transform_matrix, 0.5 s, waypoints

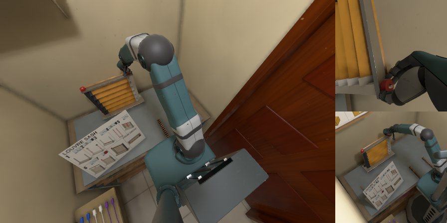R 716 66 1144, 20 -32 -93, 84 54 0, 27, tips 15 26 125, 21 68 126, 4 67 126. Base. Camera -1 140 1695, 45 -25 -86, -49 -87 0
matrix: -0.502 0.841 0.203 0.716 0.779 0.541 -0.316 0.066 -0.376 0.000 -0.927 1.144; gripper: 0.027; thumb: 0.015 0.026 0.125; index: 0.021 0.068 0.126; middle: 0.004 0.067 0.126
base: 0.000 0.000 0.000

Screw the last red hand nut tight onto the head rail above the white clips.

matrix: -0.396 0.913 0.101 0.716 0.883 0.409 -0.232 0.065 -0.253 -0.003 -0.968 1.144; gripper: 0.008; thumb: 0.019 0.057 0.112; index: 0.020 0.045 0.117; middle: 0.004 0.057 0.121
